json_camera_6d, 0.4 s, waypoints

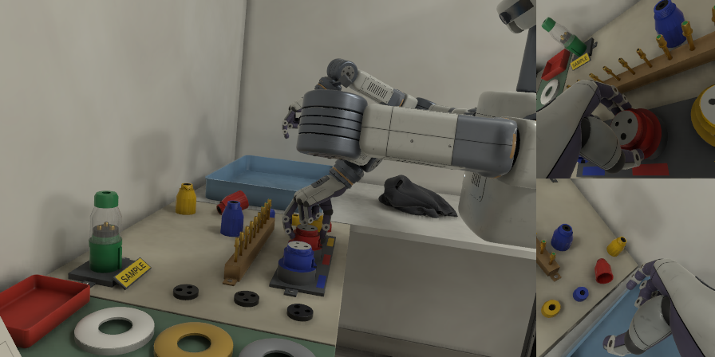R 93 -122 1300, -10 97 21, -98 -6 -17, 49, tips 15 1 124, 15 87 121, 6 44 74, -10 40 67, -21 39 60. L 88 121 1009, -9 97 21, 99 6 13, 55, tips 14 -12 124, 24 -82 125, 5 -82 125, -10 -43 56, -22 -42 51. Camera 1171, 9 -97 -21
{"right": {"position": [0.093, -0.122, 1.300], "rotation": [0.149, 0.228, -0.962, -0.984, -0.063, -0.168], "gripper": 0.049, "thumb": [0.015, 0.001, 0.124], "index": [0.015, 0.087, 0.121], "middle": [0.006, 0.044, 0.074], "ring": [-0.010, 0.040, 0.067], "little": [-0.021, 0.039, 0.060]}, "left": {"position": [0.088, 0.121, 1.009], "rotation": [-0.117, -0.223, 0.968, 0.989, 0.061, 0.133], "gripper": 0.055, "thumb": [0.014, -0.012, 0.124], "index": [0.024, -0.082, 0.125], "middle": [0.005, -0.082, 0.125], "ring": [-0.010, -0.043, 0.056], "little": [-0.022, -0.042, 0.051]}}

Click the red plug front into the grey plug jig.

{"right": {"position": [0.091, -0.122, 1.293], "rotation": [0.145, 0.228, -0.963, -0.984, -0.065, -0.163], "gripper": 0.023, "thumb": [0.017, 0.020, 0.106], "index": [0.017, 0.066, 0.108], "middle": [0.006, 0.044, 0.074], "ring": [-0.010, 0.039, 0.067], "little": [-0.021, 0.038, 0.061]}, "left": {"position": [0.089, 0.119, 1.008], "rotation": [-0.116, -0.222, 0.968, 0.990, 0.058, 0.131], "gripper": 0.079, "thumb": [0.015, -0.001, 0.124], "index": [0.024, -0.093, 0.125], "middle": [0.006, -0.093, 0.125], "ring": [-0.010, -0.041, 0.062], "little": [-0.022, -0.040, 0.055]}}
